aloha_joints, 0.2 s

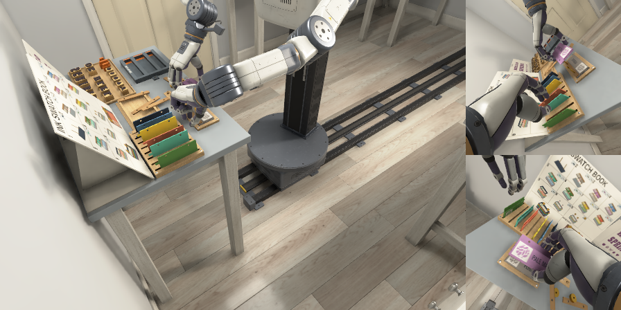R joints 108 16 -115 99 66 -63 101, 584 12 913, 0 11 -99, 99 -11 -2, 55, tips 15 10 124, 21 80 125, 4 79 125, -12 78 122, -28 76 109. L joints 80 17 -46 27 100 -92 -100, 714 165 943, 19 -26 -95, 23 95 -21, 13, tips 15 -33 124, 23 -61 125, 7 -61 125, -10 -40 66, -21 -39 60. Torso joints 622. Base. Camera 1072 717 1467, -46 -51 -72, -69 72 -6
[1.393, 0.299, -0.808, 0.468, 1.742, -1.609, -1.740, 0.14, 0.015, -0.033, 0.124, 0.023, -0.061, 0.125, 0.007, -0.061, 0.125, -0.010, -0.040, 0.066, -0.021, -0.039, 0.060, 1.892, 0.272, -2.011, 1.719, 1.150, -1.102, 1.767, 0.57, 0.015, 0.010, 0.124, 0.021, 0.080, 0.125, 0.004, 0.079, 0.125, -0.012, 0.078, 0.122, -0.028, 0.076, 0.109, 0.622, 0.000, 0.000, 0.000]

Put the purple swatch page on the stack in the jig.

[1.404, 0.293, -0.846, 0.484, 1.682, -1.540, -1.779, 0.14, 0.015, -0.032, 0.124, 0.023, -0.061, 0.125, 0.007, -0.062, 0.125, -0.010, -0.040, 0.066, -0.021, -0.039, 0.060, 1.867, 0.207, -2.043, 1.680, 1.149, -1.158, 1.834, 0.42, 0.015, 0.017, 0.124, 0.021, 0.077, 0.125, 0.004, 0.077, 0.126, -0.012, 0.077, 0.122, -0.028, 0.077, 0.109, 0.623, 0.000, 0.000, 0.000]
